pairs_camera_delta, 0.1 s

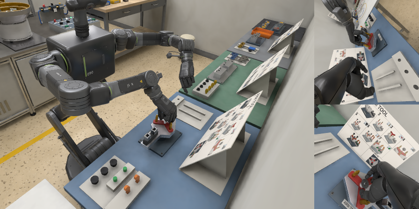R 43 70 961, -7 77 63, 91 31 -27, 21, tips 15 22 125, 15 72 126, 7 43 74, -10 40 66, -21 39 59. L 165 -88 1093, 33 82 47, 36 -57 74, 29, tips 15 -16 125, 15 -77 125, 7 -43 74, -10 -40 66, -22 -39 59. Base. Camera 1613, 7 -77 -63

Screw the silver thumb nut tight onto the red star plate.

R: position x=+0 y=+2 z=+1 rotation rx=+0.0 ry=-0.4 rz=-0.2 grip=+1 thumb thumb_x=+0 thumb_y=+0 thumb_z=+0 index index_x=+0 index_y=+0 index_z=+0 middle middle_x=+0 middle_y=+0 middle_z=+0 ring ring_x=+0 ring_y=+0 ring_z=+0 little little_x=+0 little_y=+0 little_z=+0 | L: position x=+0 y=+0 z=+0 grip=+1 thumb thumb_x=+0 thumb_y=+0 thumb_z=+0 index index_x=+0 index_y=+0 index_z=-1 middle middle_x=+0 middle_y=-1 middle_z=+0 ring ring_x=+0 ring_y=+1 ring_z=+0 little little_x=+0 little_y=+0 little_z=+0 | base forward=+0 left=+0 turn_left=+0.0
